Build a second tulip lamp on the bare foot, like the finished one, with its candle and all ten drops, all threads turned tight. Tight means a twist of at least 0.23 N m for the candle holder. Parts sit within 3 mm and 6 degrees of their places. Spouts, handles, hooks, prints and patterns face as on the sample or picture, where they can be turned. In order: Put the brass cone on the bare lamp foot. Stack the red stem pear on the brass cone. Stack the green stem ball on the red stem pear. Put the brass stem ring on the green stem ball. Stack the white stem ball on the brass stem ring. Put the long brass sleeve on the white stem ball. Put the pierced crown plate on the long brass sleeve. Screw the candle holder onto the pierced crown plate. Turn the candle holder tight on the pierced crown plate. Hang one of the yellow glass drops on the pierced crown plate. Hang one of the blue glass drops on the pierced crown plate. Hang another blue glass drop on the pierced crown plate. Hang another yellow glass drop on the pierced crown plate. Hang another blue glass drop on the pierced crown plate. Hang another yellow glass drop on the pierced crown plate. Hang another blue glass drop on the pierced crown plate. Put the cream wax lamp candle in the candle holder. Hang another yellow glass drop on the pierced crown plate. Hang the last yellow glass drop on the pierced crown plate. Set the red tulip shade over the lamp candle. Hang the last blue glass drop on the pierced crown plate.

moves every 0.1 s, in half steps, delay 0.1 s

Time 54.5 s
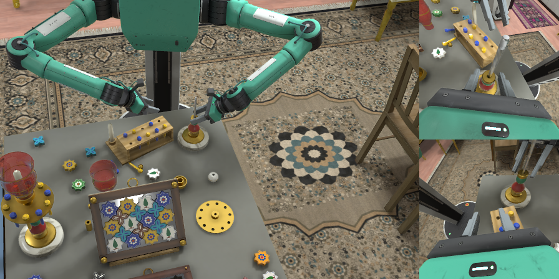C548 R468835589566564540552500414045e345784599 L507837579424564512516500599044e613765629

L528476495
L540478478e507494513
L546492458500504500500e500496500
L542518434500508500500e482512467
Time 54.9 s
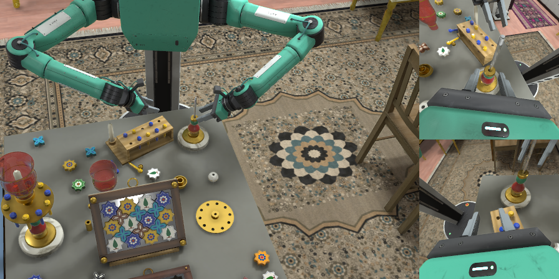C548 R468835589566564540552500414045e345784599 L515832575424564512516500599044e615764632

L535542416500508500518e467522443
L529552407500508500500e458522435
L529554407499510499500e451530430
L529552407499510499500e446534430
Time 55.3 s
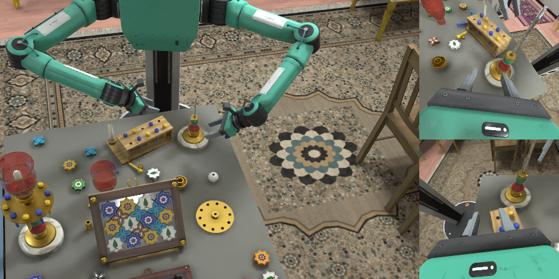C548 R468835589566564540552500414045e345784599 L523841557425564518522499597062e606770619

L529552407497508500500e439538429
L529554407500508500500
L528552411499508499500
L522544425499506499500
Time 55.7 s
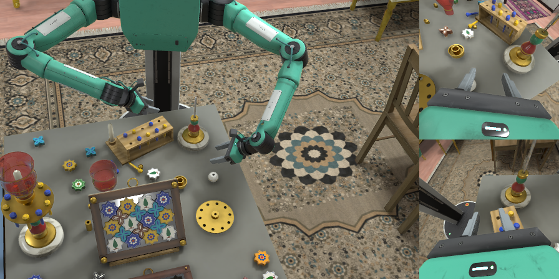C548 R468835589566564540552500414045e345784599 L531853534427564523530500595062e592780604

L515530446499504499500
L507516473499502499500
hold
L500500500
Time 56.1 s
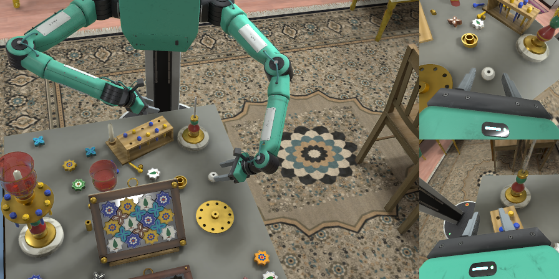C548 R468835589566564540552500414045e345784599 L533858527427564525532500595062e584786599

hold
hold
hold
L489514506
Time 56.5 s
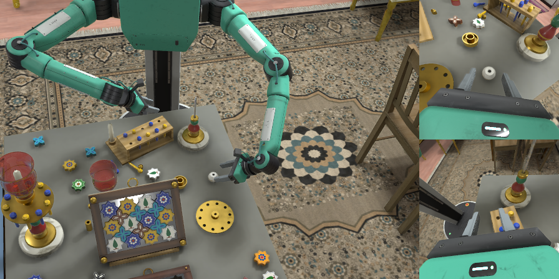C548 R468835589566564540552500414045e345784599 L533858527427564525532500595062e584786599

L479530510
L473540512
L476542512500502500492
L483538508
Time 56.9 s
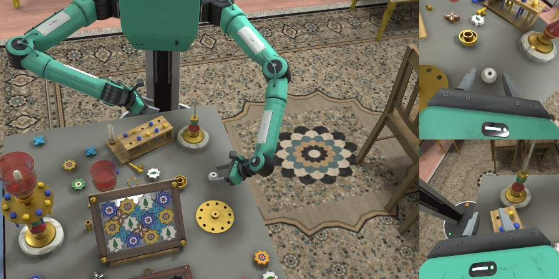C548 R468835589566564540552500414045e345784599 L528865529427564525533500595058e582790598

L491528506500500500491e485512490
L497514503
hold
hold
